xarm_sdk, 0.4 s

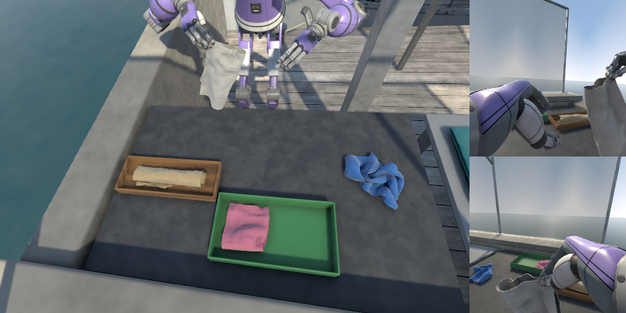R 570 -93 1154, 26 58 -77, 95 -1 31, 0, tips 14 40 125, 20 50 125, 5 52 126, -13 47 122. L 531 146 1051, 34 -72 -60, -87 0 -50, 49, tips 15 -15 124, 21 -79 126, 4 -79 125, -13 -79 122. Base. Camera 1306 151 1647, -51 -17 -85, -15 98 -11
right.set_servo_cartesian([569.6, -92.9, 1153.7, 158.0, -33.9, 102.3])
right.set_gripper_position(0)
right.move_thumb(14.1, 40.0, 124.9)
right.move_index(20.4, 49.9, 125.5)
right.move_middle(5.1, 51.7, 126.0)
right.move_ring(-12.8, 46.9, 121.9)
left.set_servo_cartesian([530.5, 145.9, 1051.3, -140.5, -38.6, -117.5])
left.set_gripper_position(434)
left.move_thumb(14.5, -14.9, 124.1)
left.move_index(21.1, -78.9, 125.5)
left.move_middle(3.7, -79.0, 125.5)
left.move_ring(-13.0, -79.2, 121.5)
base.move(0.0, 0.0, 0.0)

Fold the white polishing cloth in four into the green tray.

right.set_servo_cartesian([569.5, -92.8, 1153.8, 158.0, -33.8, 102.3])
right.move_thumb(19.0, 71.5, 109.9)
right.move_index(18.7, 32.0, 116.6)
right.move_middle(5.1, 41.6, 120.7)
right.move_ring(-12.9, 47.5, 122.0)
left.set_servo_cartesian([530.5, 146.1, 1051.2, -140.4, -38.6, -117.5])
left.set_gripper_position(435)
left.move_thumb(14.6, -15.3, 124.1)
left.move_index(21.0, -78.5, 125.5)
left.move_middle(3.8, -78.6, 125.5)
left.move_ring(-12.9, -78.9, 121.6)
base.move(0.1, 0.1, 0.0)
